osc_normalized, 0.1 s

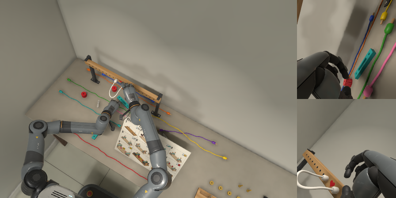R 736 97 309, 53 53 -66, 47 46 75, 7, tips 17 30 108, 25 62 109, 6 44 75, -13 40 67. L 700 176 63, 42 42 -81, -91 27 -33, 6, tips 17 -30 108, 25 -62 109, 6 -44 75, -13 -40 67. Base. Camera 184 -246 1465, 43 15 -89, 44 -89 7

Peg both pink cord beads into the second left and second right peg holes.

[-0.001, -0.002, -0.001, -0.002, -0.001, -0.006, 0.86, 0.000, 0.000, 0.000, 0.000, 0.000, 0.000, 0.000, 0.000, 0.000, 0.000, 0.000, 0.000, 0.006, -0.014, -0.012, -0.019, 0.078, 0.065, 0.87, 0.000, 0.000, 0.000, 0.000, 0.000, 0.000, 0.000, 0.000, 0.000, 0.000, 0.000, 0.000, 0.000, 0.000, 0.000]
